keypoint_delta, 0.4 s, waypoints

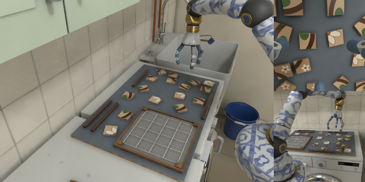R 263 486 989, 0 98 -19, -86 -9 -50, 95, tips 0 -59 147, 46 27 147, -46 27 147. Base. Camera 651, 1 55 83, 100 -2 0

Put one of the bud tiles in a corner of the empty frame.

R450575559466497438480489521t500512499i491495500m509495500 B500500500
